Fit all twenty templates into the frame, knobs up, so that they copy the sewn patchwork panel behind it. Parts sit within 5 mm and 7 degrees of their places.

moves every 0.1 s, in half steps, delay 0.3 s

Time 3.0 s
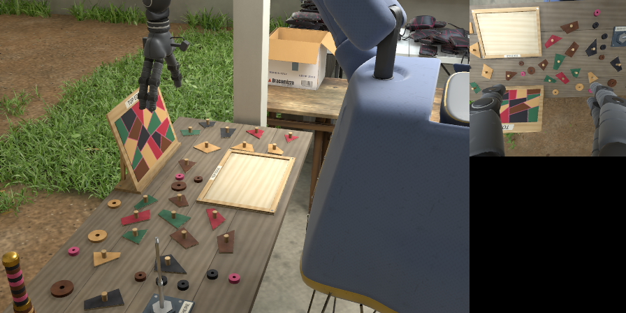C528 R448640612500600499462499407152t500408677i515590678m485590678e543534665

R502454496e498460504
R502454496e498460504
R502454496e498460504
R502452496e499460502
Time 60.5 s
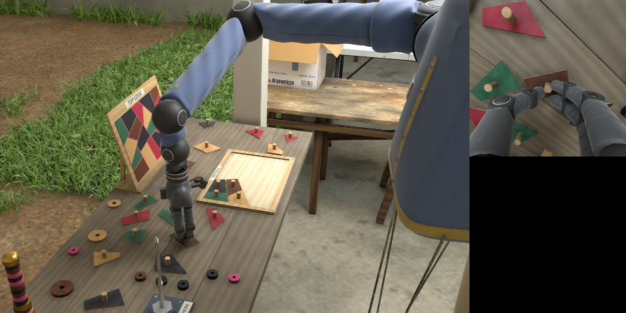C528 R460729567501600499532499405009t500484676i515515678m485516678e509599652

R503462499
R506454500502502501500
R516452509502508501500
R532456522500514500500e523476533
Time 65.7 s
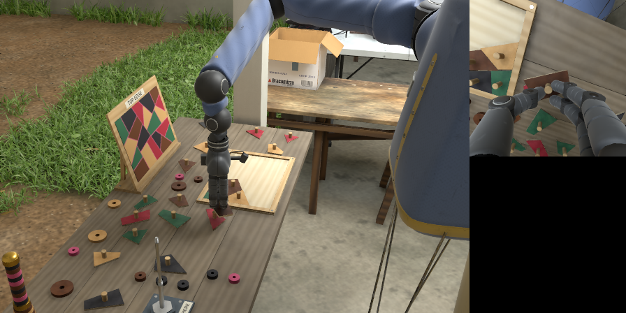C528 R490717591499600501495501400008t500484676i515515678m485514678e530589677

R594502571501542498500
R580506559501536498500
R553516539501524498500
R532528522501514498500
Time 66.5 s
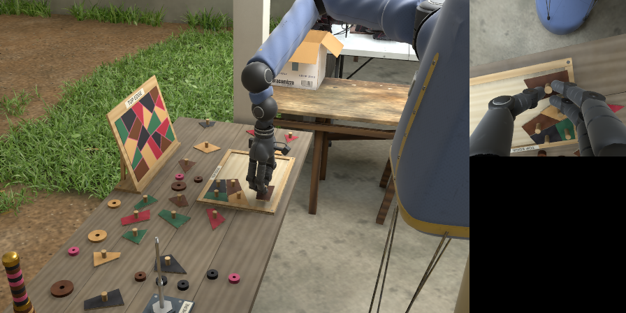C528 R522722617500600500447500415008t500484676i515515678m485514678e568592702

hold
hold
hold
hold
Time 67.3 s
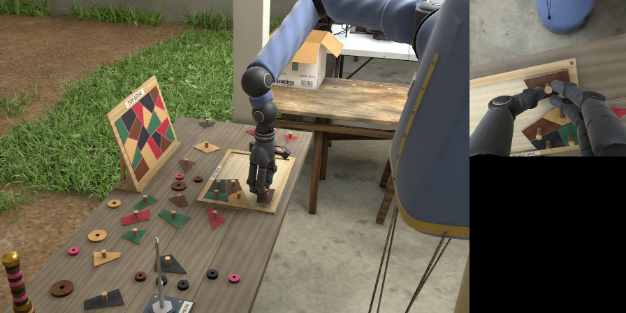C528 R522724617500600500447500415008t500484676i515515678m485514678e568594702

hold
R503500499500504500500
R503506499
R503510499500504500500
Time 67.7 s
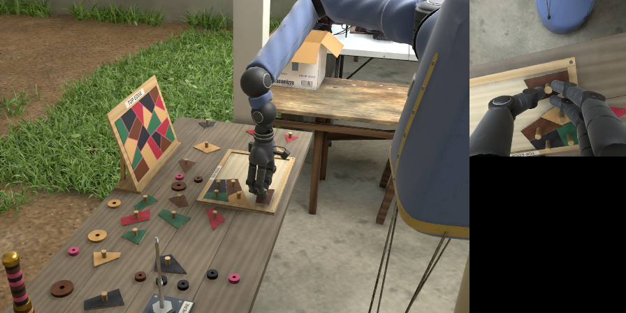C528 R522725617501600500447500415008t500484676i515515678m485514678e568594702

R502510496
R502506494
R505504493
R505500493
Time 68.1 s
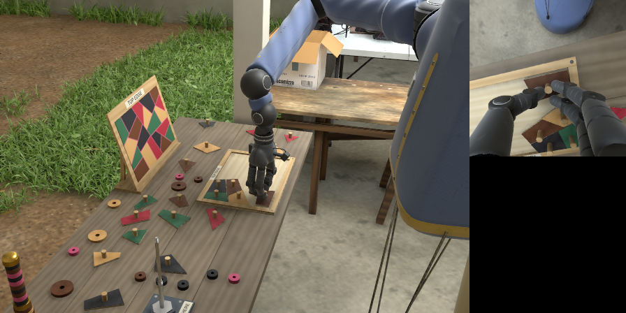C528 R522726617501600500445500417008t500484676i515515678m485514678e568595702

R505498493
R504498495e500494500
R503500497t500501500e502496501
R502500496t500501500i500499500
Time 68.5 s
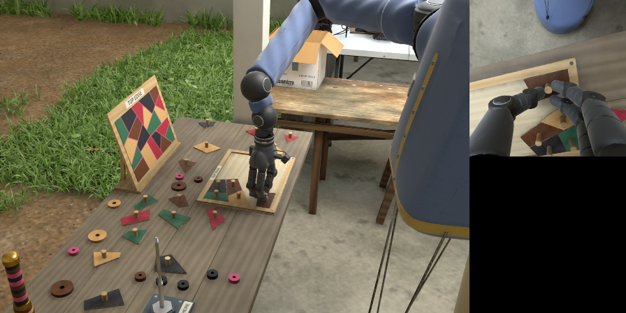C528 R522728616501600500445500417008t500484676i515515678m485514678e567596702

R501500498t500499500i500501500m500501500
Rt500498500i500503500m500503500
Rt500496500i500504500m500504500
Ri500504500m500504500
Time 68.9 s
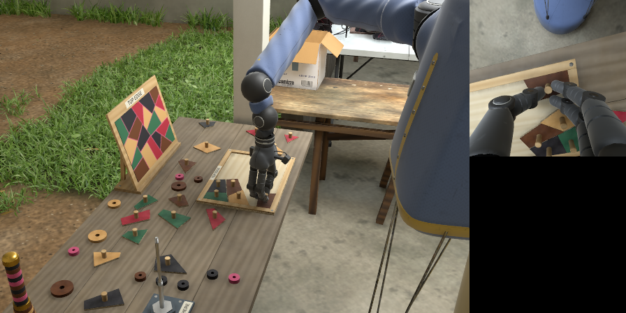C528 R522728616501600500445500417008t500484676i515515678m485514678e567596701

Rt500497500m500503500
Rt500498500
hold
R502498496m500501500
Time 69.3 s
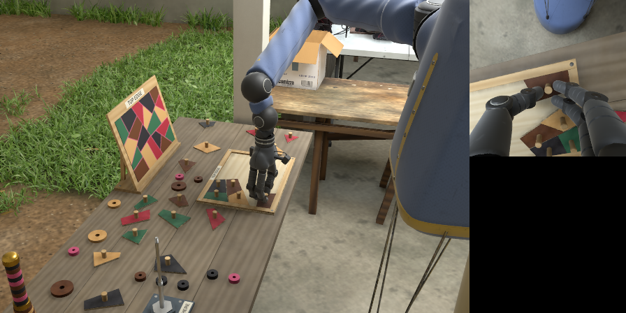C528 R522728616501600500445500417016t500480676i515519678m485518678e567596701

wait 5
R503498499
hold
hold
hold
R503488497
R503476497
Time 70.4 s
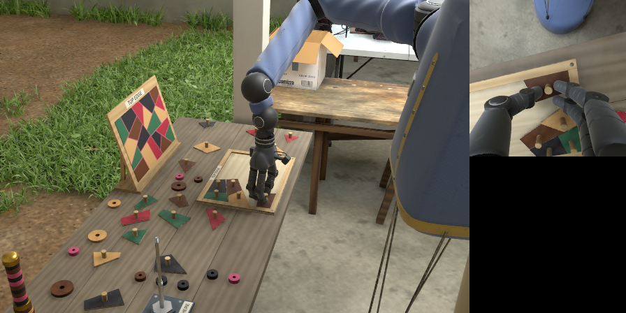C528 R522728616501600500445500417019t500479676i515520678m485520678e567596701

R501464498
R496456498
R483454499
R466460499
R435472499502502501500e472480490
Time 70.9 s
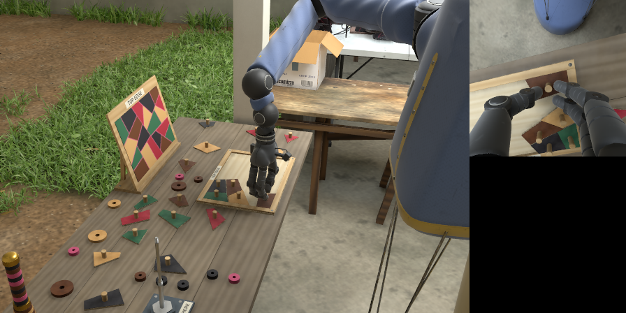C528 R523725616500600500445500417019t500479676i515520678m485520678e568594702

R411486500e456484482
R391494502500504500500e446490473
R379494504500504500500e440498467
R375494504502504501500e435500462
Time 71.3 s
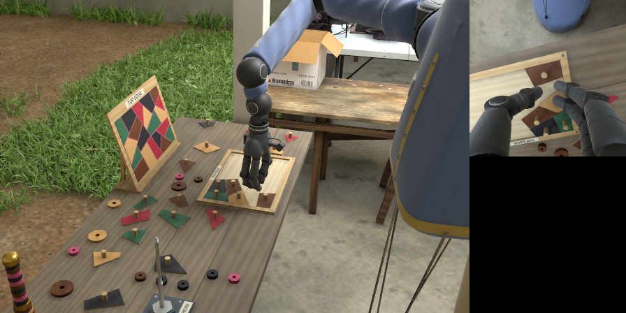C528 R515717616500600500444500417019t500479676i515520678m485520678e565590701

R376494503501504503500e436498461
R377496503501504503500e437500459
R377494505501504503500
R375496504501504503500e435502449
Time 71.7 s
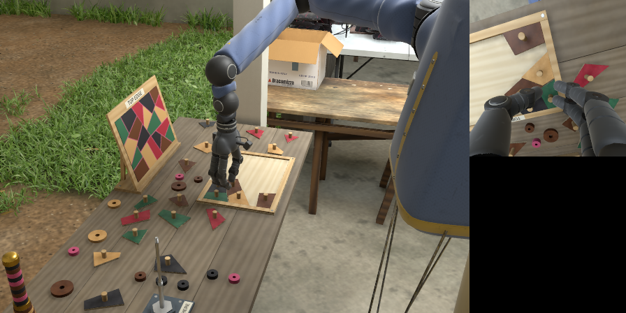C528 R490716618501600500442501418019t500479676i515520678m485520678e551588694

R375496504501504503500e432500446
R376496503501504503500e430502439
R377498503501504503500e431512437
R377490503e431506432
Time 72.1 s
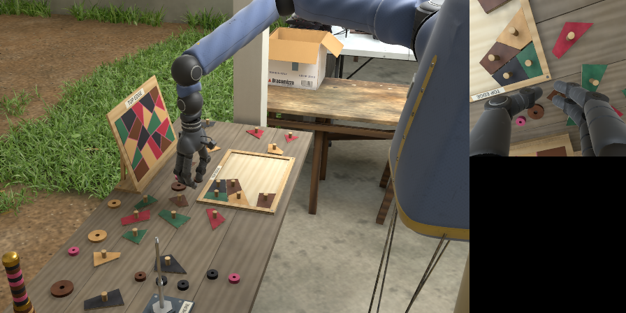C528 R464717619501600500440501420019t500479676i515520678m485520678e537588684

R388498503501502503500e436510430
R404492501501504503500
R428496501
R459498500
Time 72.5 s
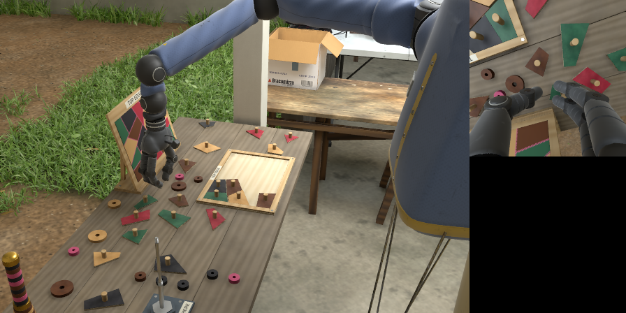C528 R438717620501600500438501422019t500479676i515520678m485520678e523588670

R480496501
hold
R501496498
hold
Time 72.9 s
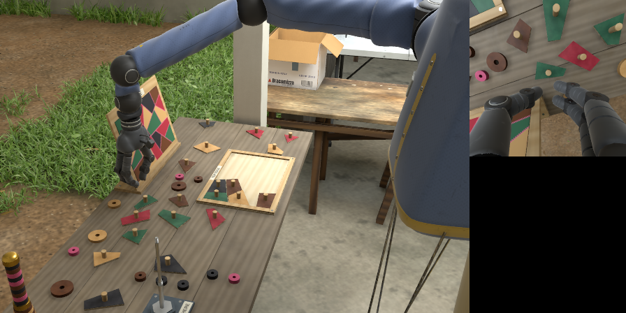C528 R422717621501600500436501423019t500479676i515520678m485520678e514589659

hold
R508508492
R519520486
R527534483
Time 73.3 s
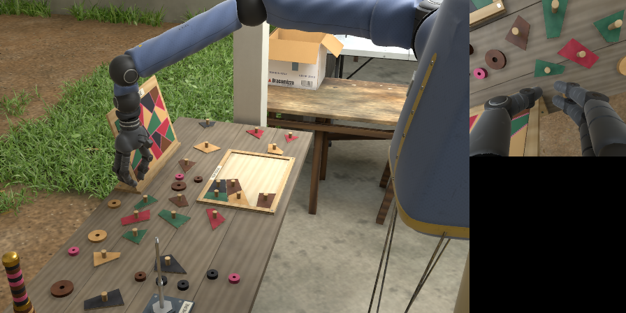C528 R421717621501600500436500423019t500479676i515520678m485520678e513589659

R527542481
R523546486
R515538491t500504500i500496500m500497500
R507524494i500495500m500496500
